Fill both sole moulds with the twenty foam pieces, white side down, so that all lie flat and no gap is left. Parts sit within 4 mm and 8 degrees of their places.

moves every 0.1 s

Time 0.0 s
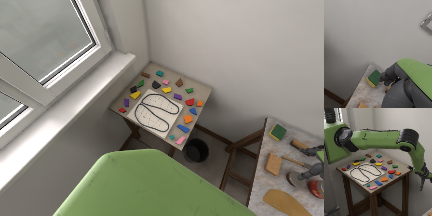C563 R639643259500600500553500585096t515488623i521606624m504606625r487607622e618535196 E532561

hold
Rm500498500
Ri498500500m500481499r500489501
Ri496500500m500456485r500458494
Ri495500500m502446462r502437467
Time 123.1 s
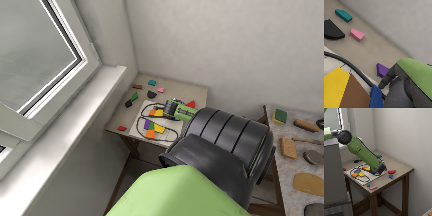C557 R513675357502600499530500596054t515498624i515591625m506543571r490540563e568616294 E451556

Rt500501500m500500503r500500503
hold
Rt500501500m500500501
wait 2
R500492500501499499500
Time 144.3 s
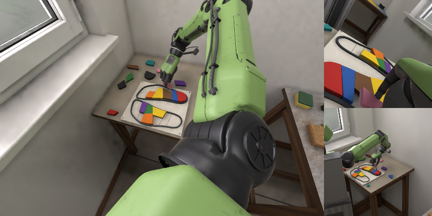C557 R505624370488599492446486417009t515531625i515564626m507544568r490541561e538534345 E451556

R500513500e500515500
R500508500e500509500
R500505499e500505500
hold
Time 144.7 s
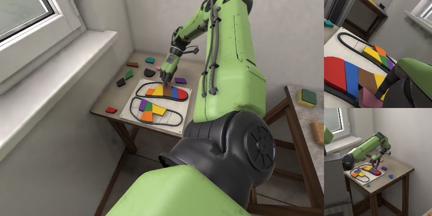C557 R505623371488599492446486417009t515531625i515564626m507544568r490541561e538535344 E451556

hold
R500500500
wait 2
R502500494498499501500
R504501490496499502500
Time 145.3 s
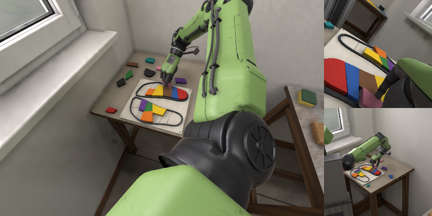C557 R505623369487599489447484417009t515531625i515564626m507544568r490541561e539535344 E451556

R504501493497499501500
R502500497
hold
hold
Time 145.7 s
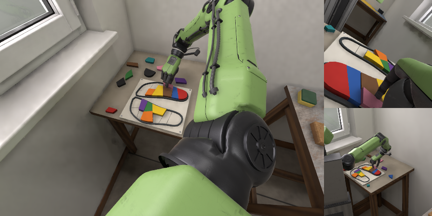C557 R506623368486598487448482417009t515531625i515564626m507544568r490541561e540536344 E451556

R500500500500500500500
R500502500e500503500
R500504500e501504500
hold
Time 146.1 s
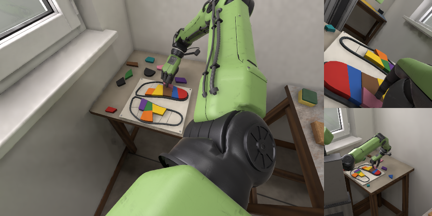C557 R506623368486598487448482417009t515531625i515564626m507544568r490541561e540535344 E451556

hold
R500500500
Rt500502499i500498499
R500499500500500500500t500499500i500501500
R500498500t500498500i500502500
Rt500497500i500503500
Rt500496500i500504500
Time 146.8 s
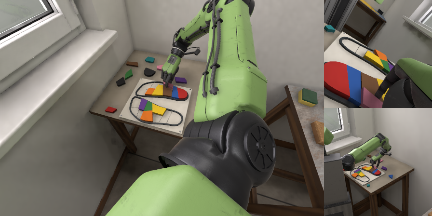C557 R506623368486598487448481417011t515529625i515566626m507544568r490541561e540535344 E451556

R500500499500500500500t500494500i500504500m500500502r500500502
Rt500496500i500502500m500499503r500499503
Rm500499504r500499504
Rm500499503
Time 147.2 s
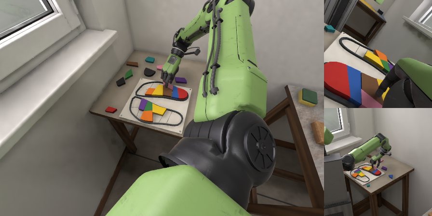C557 R506623368486598487448481417018t515523625i515570626m507543571r490540564e540535344 E451556

R499498500m500500502r500500502
R499492501499501500500t500501500m500501502
R499486504499503501500
R497485512502510502500
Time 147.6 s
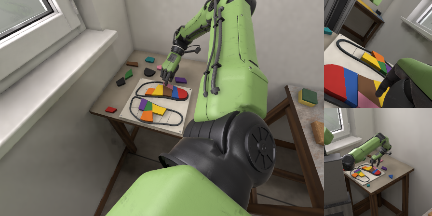C557 R506619369485598486446480418018t515524625i515570626m507544574r490540566e541535344 E451556

R493487521506517502500t500497500i500503500
R491494529510522502500t500496500
R490500534512525502500
R489502536513526503500t500494500i500505500
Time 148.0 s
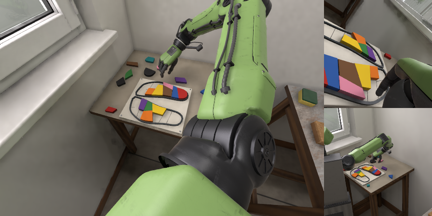C557 R502616381481598504424488437023t515521625i515573626m507544574r490540566e549534341 E451556

R488502536513526503500t500498500i500502500
R488502535513526503500t500493500i500507500
R488502533513526503500
R489502530513524502500
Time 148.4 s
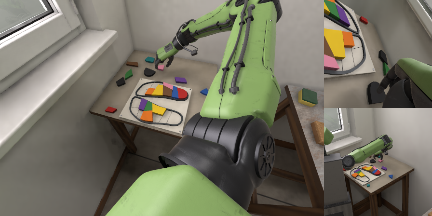C557 R497617397483594530405493469033t515514625i515580626m507544574r490540566e555534339 E451556

R491501526512522502500
R494501520510519502500
R497500514508515502500
R499500507505508501500
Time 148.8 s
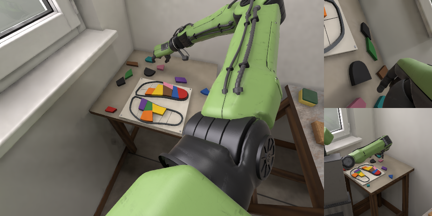C557 R495617407492588547400493497035t515513625i515581626m507544574r490540566e557535338 E451556

hold
hold
hold
R499502499
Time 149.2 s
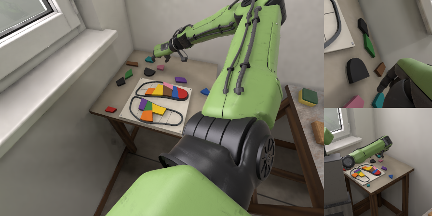C557 R495617408493587548400493499035t515513625i515581626m507544574r490540566e557535338 E451555

R499508499e500507500
R500514500e500514500
R500516501e500516500
R500511501e500511500
